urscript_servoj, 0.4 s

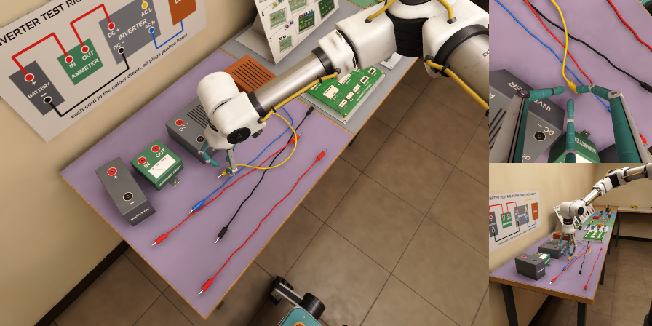R joints 82 40 -114 100 78 -63 -35, 558 -196 37, 0 0 -100, -15 99 0, 26, tips 0 -19 200, 17 10 200, -16 10 200. Torso joints 463. Base. Camera 267 91 819, 28 -37 -88, -76 -65 3
servoj([1.4372, 0.7065, -1.9850, 1.7430, 1.3605, -1.1024, -0.6138])
rq_move(218)
set_thumb([0.000, -0.019, 0.200])
set_index([0.017, 0.010, 0.200])
set_middle([-0.016, 0.010, 0.200])
set_torso([0.463])
set_base([0.000, 0.000, 0.0000])

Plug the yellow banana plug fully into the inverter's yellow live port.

servoj([1.4024, 0.6936, -2.0144, 1.7124, 1.3285, -1.0493, -0.6194])
rq_move(217)
set_base([0.000, 0.000, -0.0002])
